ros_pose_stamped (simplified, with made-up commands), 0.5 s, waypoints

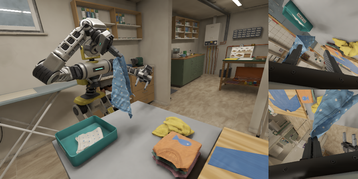R 492 -165 428, 64 32 -70, -76 19 -62, 2. L 459 66 194, 16 -88 -45, 84 36 -41, 60. Base. Camera 926 -660 460, -56 77 -31, 82 56 -7
right_pose: {position: {x: 0.4916, y: -0.1651, z: 0.4279}, orientation: {x: -0.627, y: 0.675, z: -0.108, w: 0.375}}
right_gripper: {position: 0.0023}
left_pose: {position: {x: 0.4595, y: 0.0663, z: 0.1943}, orientation: {x: 0.375, y: 0.763, z: -0.421, w: 0.315}}
left_gripper: {position: 0.0600}
base: {forward: 0.0000, left: 0.0000, turn_left: 0.000}

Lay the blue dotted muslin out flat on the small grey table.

right_pose: {position: {x: 0.4912, y: -0.1647, z: 0.4279}, orientation: {x: -0.702, y: 0.594, z: -0.151, w: 0.361}}
right_gripper: {position: 0.0000}
left_pose: {position: {x: 0.4590, y: 0.0520, z: 0.1923}, orientation: {x: 0.113, y: 0.816, z: -0.502, w: 0.264}}
